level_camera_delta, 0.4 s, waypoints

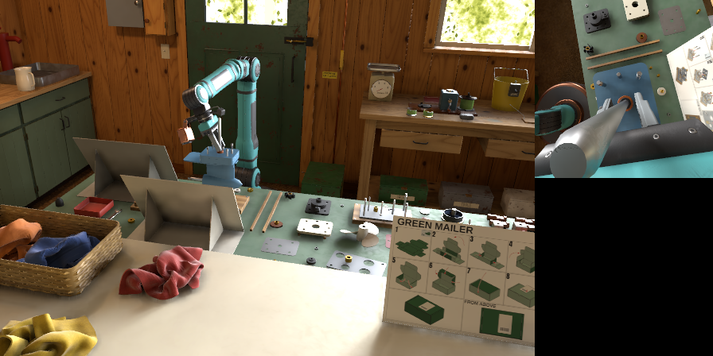R -183 695 1842, 44 89 -10, -22 0 -98, 38. Base. Camera 967, 1 41 91, 100 -2 0

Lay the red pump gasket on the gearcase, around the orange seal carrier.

R462421515503510501540 B500500500
